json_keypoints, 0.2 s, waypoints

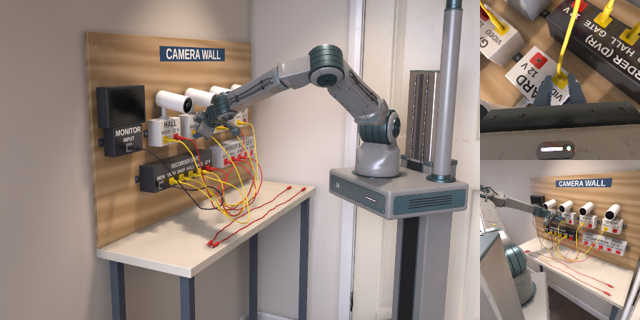R 598 -300 298, 16 -88 -46, 52 47 -72, 25. Base. Camera 1074 1419 542, -34 -92 -19, -94 35 0
{"arm": {"points": [578.4, -194.5, 352.4, 586.0, -310.1, 313.8, 609.2, -289.0, 281.5]}, "base": [0.0, 0.0, 0.000]}

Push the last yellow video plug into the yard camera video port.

{"arm": {"points": [578.8, -193.7, 353.9, 585.8, -309.0, 314.3, 608.7, -287.9, 282.2]}, "base": [-0.2, 0.0, 0.001]}
